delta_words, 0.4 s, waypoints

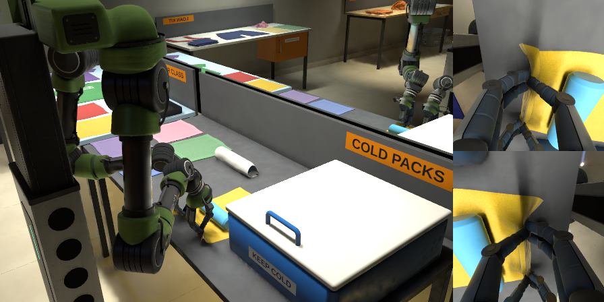R -120 808 1134, -5 100 -4, -82 -7 -58, 0, tips 0 -6 145, 12 4 146, -12 4 147. L -186 807 1241, -5 100 -4, 82 7 58, 0, tips 0 6 145, 12 -6 146, -12 -6 146. Base. Camera 1644, -2 42 91, 100 4 0

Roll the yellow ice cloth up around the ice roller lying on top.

R right 19 up 26 away 12 tipnear 4 tipleft 5 open 1t500525485i500483491m500481490 L right 16 up 25 away 12 tipnear 3 tipleft 6t500474485i500519491m500519490 B500500500
